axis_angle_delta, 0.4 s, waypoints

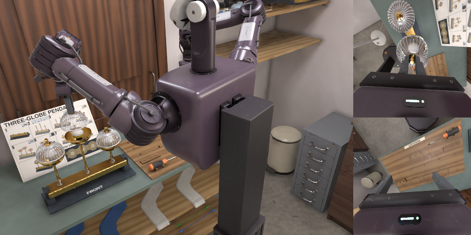R 424 -368 365, -7 -3 -100, 48 88 -6, 110. L 569 207 405, 0 0 -100, 78 -62 0, 16. Base. Camera -469 638 933, 62 -61 -49, -72 -69 -4

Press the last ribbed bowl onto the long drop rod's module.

right position: 0.0 -0.1 -0.1; rotation: 0.87 0.40 -0.27 0.1
left position: -0.1 -0.7 -0.7; rotation: -0.20 -0.18 -0.96 0.5; gripper: 0.0
base: 0.0 0.0 0.0
